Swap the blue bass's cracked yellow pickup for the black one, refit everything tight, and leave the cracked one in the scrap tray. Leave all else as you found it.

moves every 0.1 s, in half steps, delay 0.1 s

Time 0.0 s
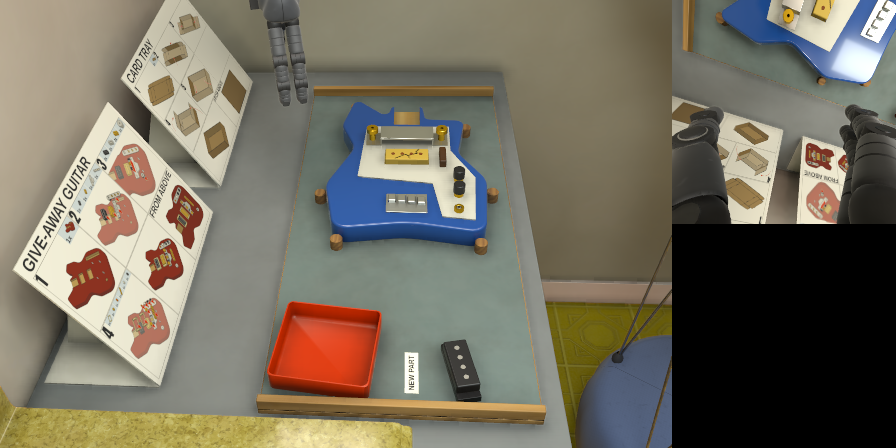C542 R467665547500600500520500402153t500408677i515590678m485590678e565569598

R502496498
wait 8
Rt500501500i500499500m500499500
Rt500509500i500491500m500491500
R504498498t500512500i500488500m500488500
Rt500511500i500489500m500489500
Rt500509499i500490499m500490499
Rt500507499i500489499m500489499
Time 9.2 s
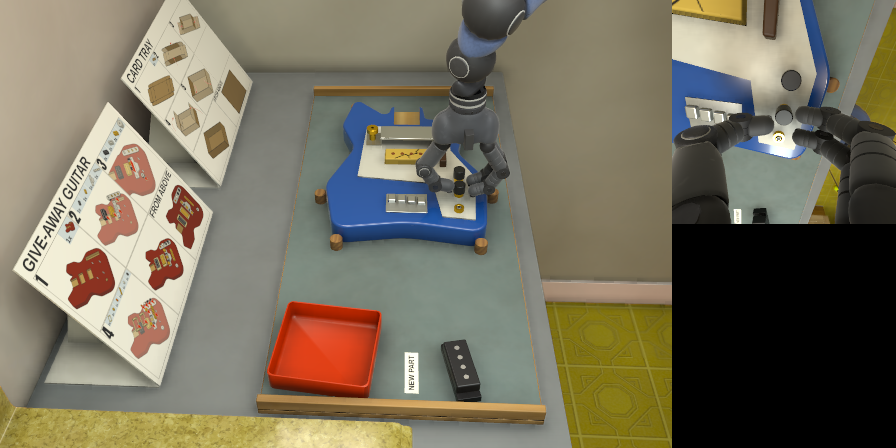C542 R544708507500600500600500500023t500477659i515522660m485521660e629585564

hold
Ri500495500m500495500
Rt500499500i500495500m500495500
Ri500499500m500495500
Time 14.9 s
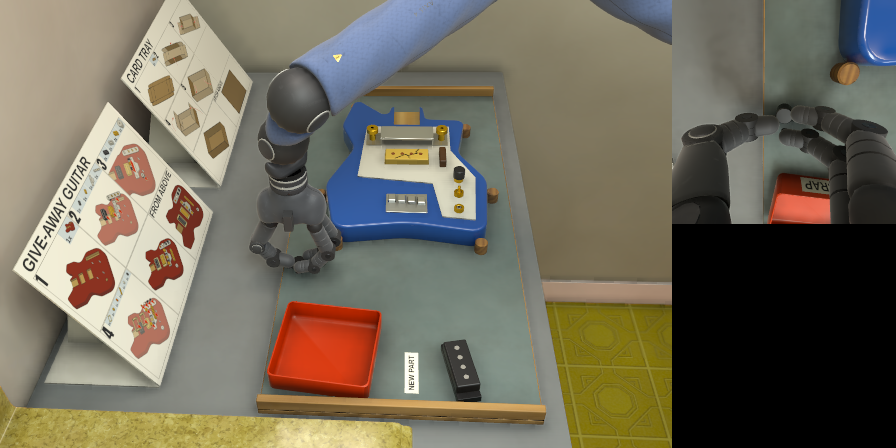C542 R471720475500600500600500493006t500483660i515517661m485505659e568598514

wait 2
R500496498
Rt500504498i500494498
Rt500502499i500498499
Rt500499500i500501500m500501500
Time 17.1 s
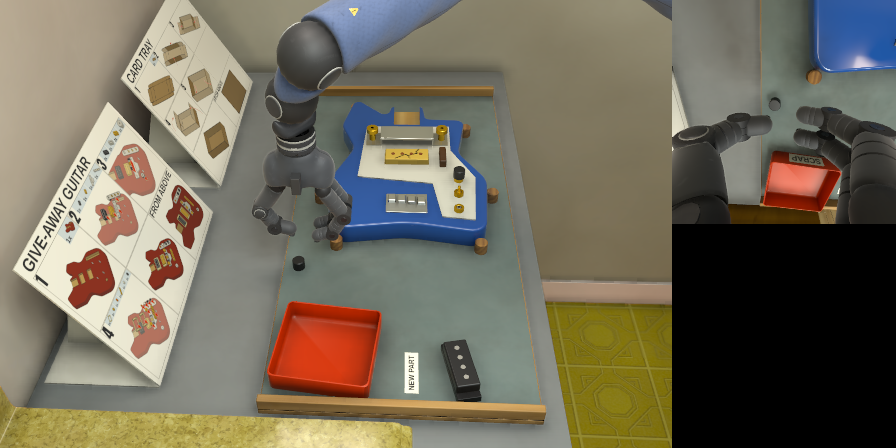C542 R479701479499600500600501494027t500474659i515524660m485524660e578586521

R587490549500498498500i500501500
R589494549500496498500
R589496549
R589494549500498498500
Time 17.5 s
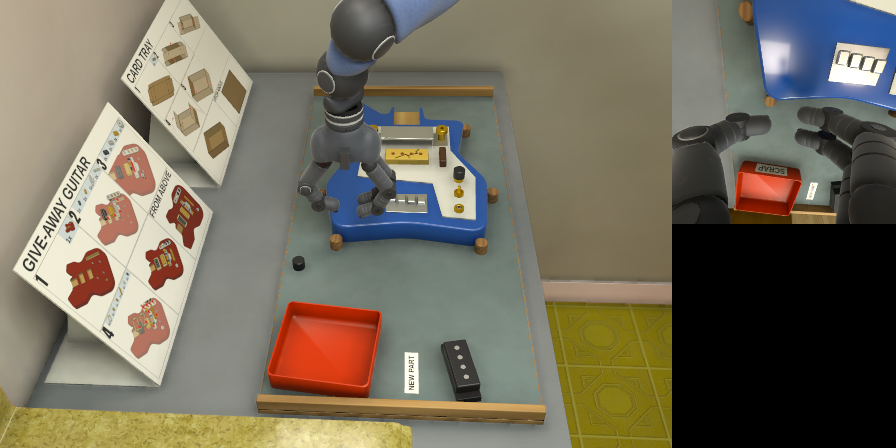C542 R498700491499600500600501496029t500473659i515525660m485525660e593582537

R589494549500496498500e569494560
R587494549e571494558
R589494549500498498500e573498558
R587494549500498498500e575500556
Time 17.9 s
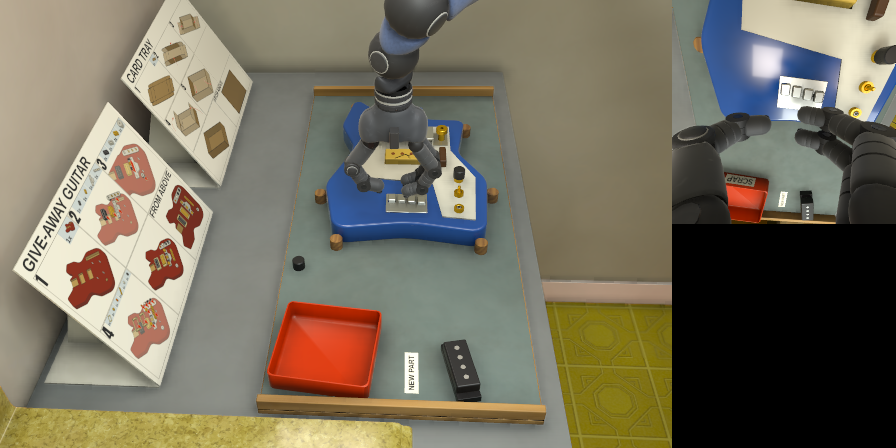C542 R520700503499600500600501498029t500473659i515525660m485525660e611580550

R585496547500496498500e575504552
R580494543e571506546
R574494540500498498500e568508542
R562494536500498498500e558508535
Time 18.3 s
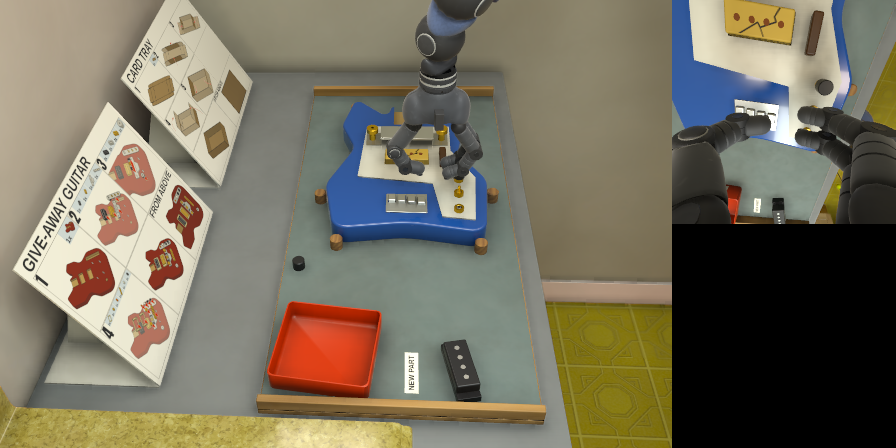C542 R535699512499600499600501500029t500473659i515525660m485525660e628580561

R552496529e548508529
R541496520502498498500
R529496514
R516498505
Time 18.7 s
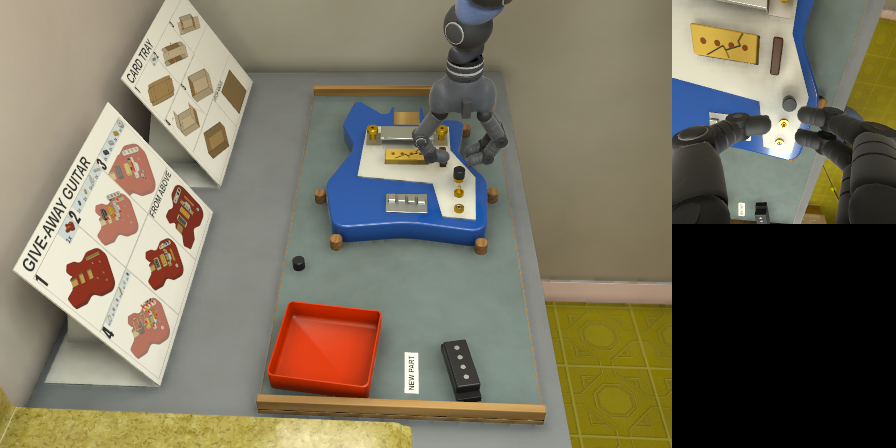C542 R545699517500600500600500502029t500473659i515525660m485525660e637581565

R506498500
R502498498500500500500
hold
R500498498
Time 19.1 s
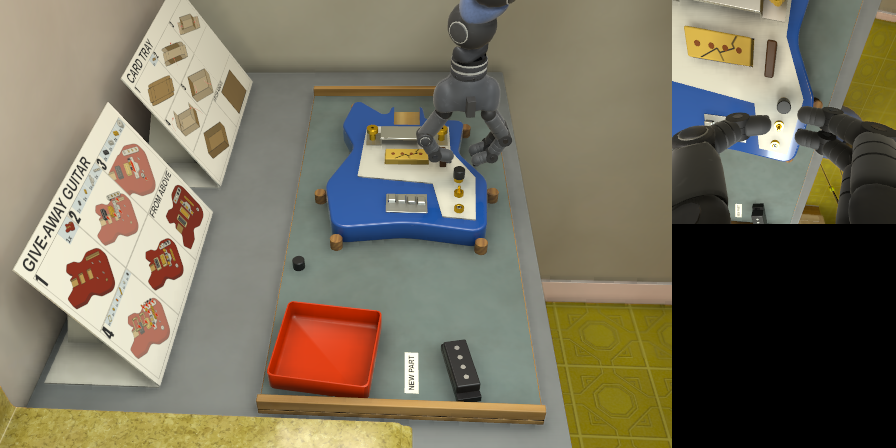C542 R545699518500600500600500502029t500473659i515525660m485525660e638582566

R500508498
R500522496t500503500i500497500m500497500
R502528496t500503499i500498499m500498499
R500528498t500503500i500497500m500497500
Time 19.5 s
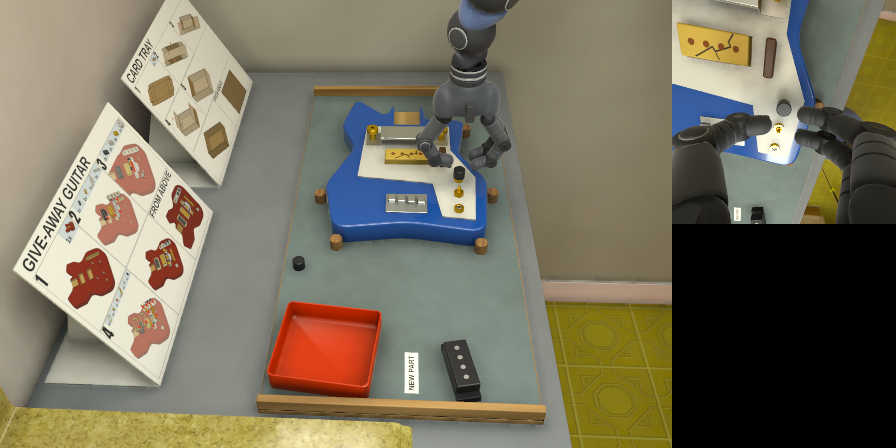C542 R545704518500600500600500502025t500476659i515523660m485523660e636584567

R500522498t500502499i500499499
R502516498t500501500i500499500
R502508498t500501499i500498499m500499499
Rt500500501i500500501m500500501
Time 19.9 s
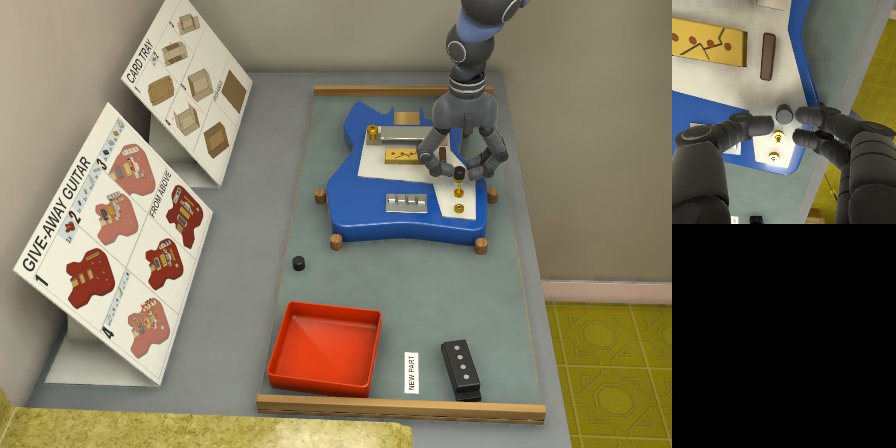C542 R545708518500600500600500502022t500477658i515522660m485521660e635586567

Rm500500501
Rm500500501
Rt500504500i500496500m500496500
Rt500505500i500495500m500494500
Rt500505500i500495500
Rt500504500i500495500m500494500
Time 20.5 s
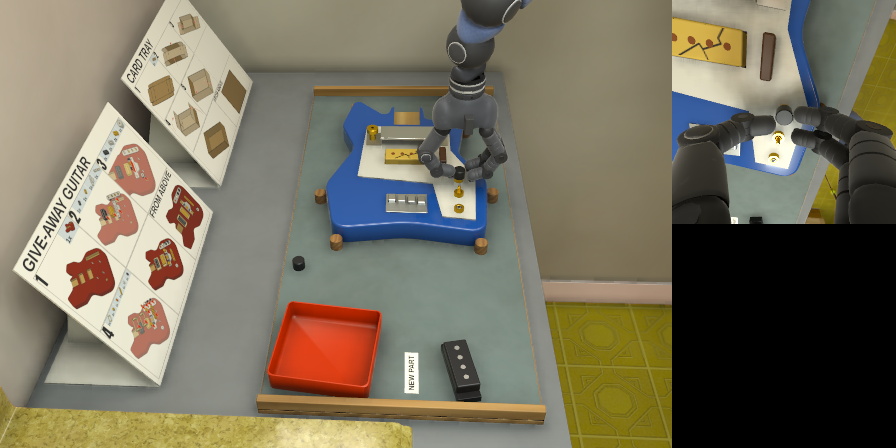C542 R545708518500600500600500502014t500481659i515518661m485517661e635586567

Rt500498499i500500499m500494499
Rt500498499i500500499m500494499
Rm500494499
Rm500495500
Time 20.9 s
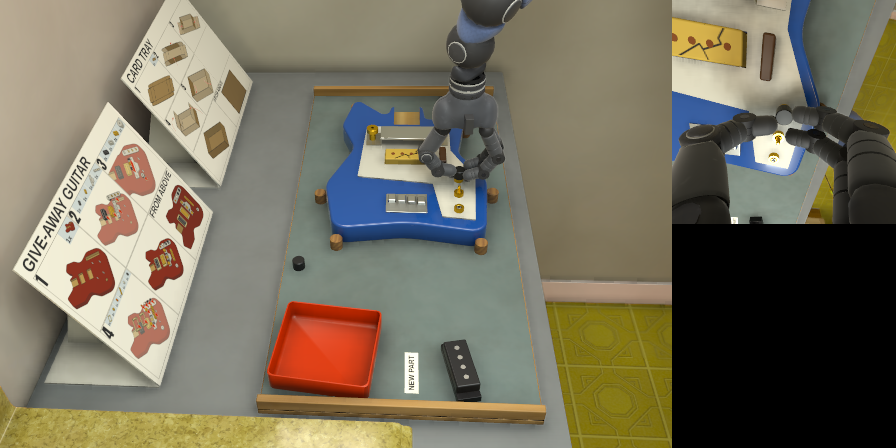C542 R545708518500600500600500502012t500480659i515518660m485511660e635586567

Rt500502499i500498499m500500499
Rt500506497i500495498m500499498
Rt500509496i500493497m500497497
Rt500507497
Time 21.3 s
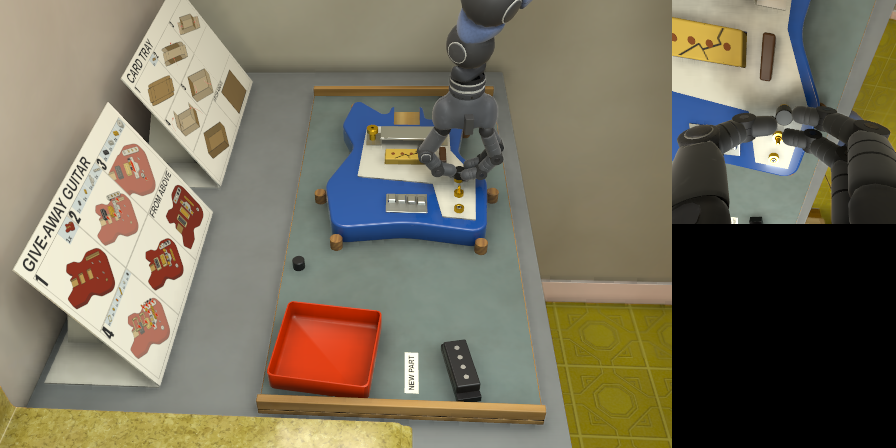C542 R545708518500600500600500502008t500482658i515517660m485508658e635586567

Rt500506498i500494498m500498500
Rm500499500
Rt500507497i500493497m500499500
Ri500492496m500498499
Rt500508496i500491496m500497499
Rt500509496
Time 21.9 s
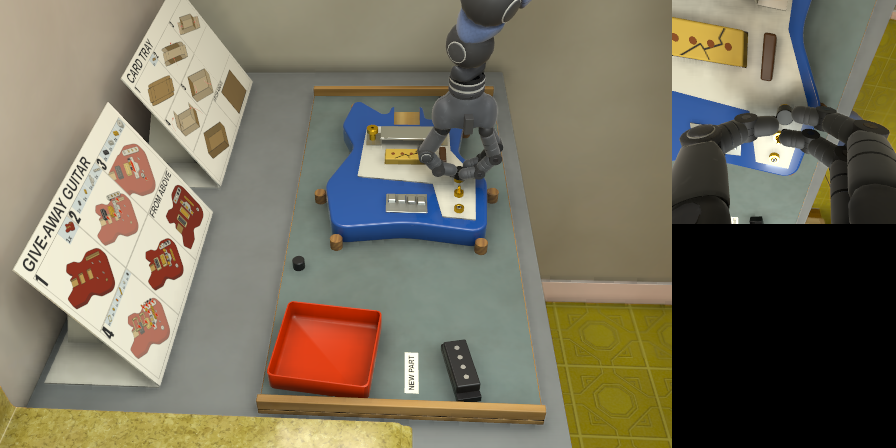C542 R545708518500600500600500502006t500483658i515518660m485505657e635586567

R502494496i500490496
R502490496m500498500
R502488496t500510495i500489495e502494498
R502486496i500488495m500498500
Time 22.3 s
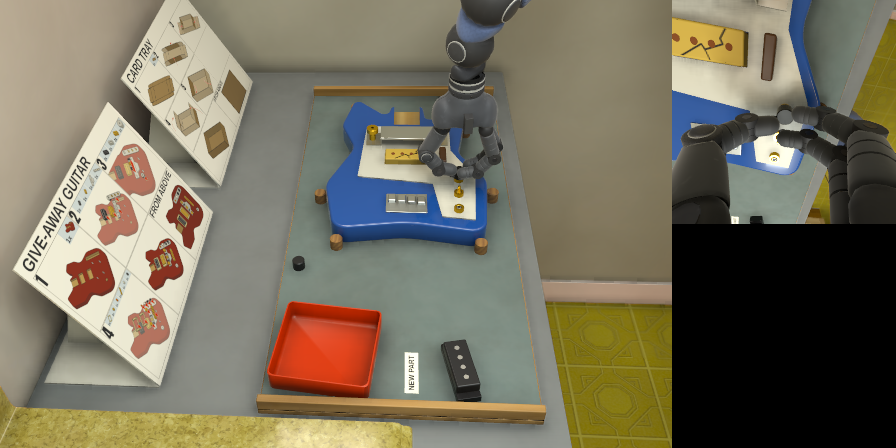C542 R545707518500600500600500502005t500483659i515518661m485502657e635585567

R502484496t500511494
R502488498
R502492498i500487494m500499500
hold
